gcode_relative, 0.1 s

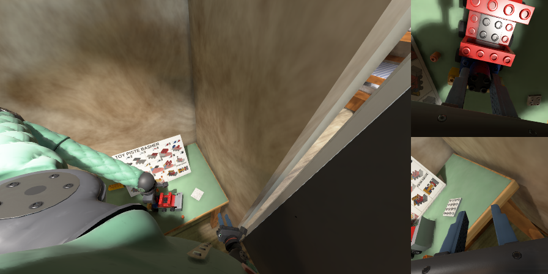R 368 42 75, 74 55 -39, 37 -81 -45, 35. L 281 437 94, -2 4 -100, -88 -47 0, 30. Base. Head 25 45. Camera 126 36 914, 64 30 -71, 42 -91 0

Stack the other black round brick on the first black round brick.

T2 G91 G1 X0.0 Y0.0 Z0.0 A0.0 B0.0 C0.0 S0.0
